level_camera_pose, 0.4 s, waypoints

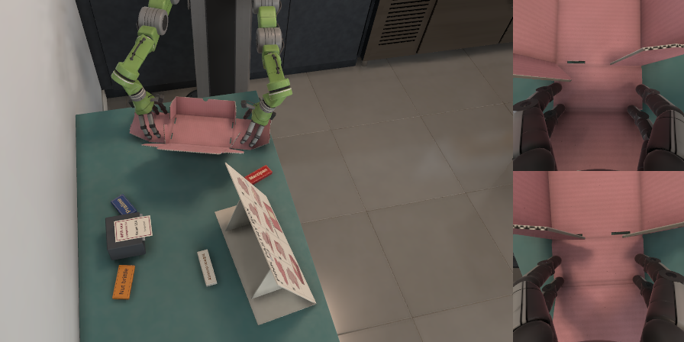R -326 1404 1268, 33 94 -3, -10 0 -100, 107, tips 18 -62 147, 18 61 147, -18 63 146, -18 -64 146. L 29 1401 1244, -40 91 4, 8 -1 100, 108, tips 19 62 147, 18 -62 147, -18 -61 147, -18 55 148. Base. Camera 1428, 3 80 60, 100 -4 0
R418851567533594497490500400107t500500500i500500500m500500500r500500500 L507850561460591504508499600108t500500500i500500500m500500500r500500500 B500500500

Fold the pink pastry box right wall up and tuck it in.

R419853568534594497490500400107m500495500r500507501 L498851562451587503507500600108m500500499r500507498
